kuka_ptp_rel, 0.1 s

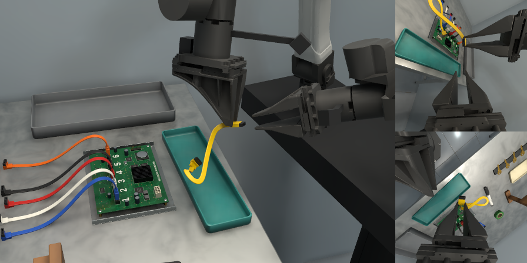R joints 21 15 80 70 82 74, 395 -98 170, 18 22 -96, 75 60 28, 13. L joints 69 12 127 -25 114 -98, 330 -110 140, 67 -64 -37, 5 -46 88, 19. Camera 705 410 548, -37 -74 -56, -90 43 3

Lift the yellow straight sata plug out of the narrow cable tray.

R: GRIP(8.3)
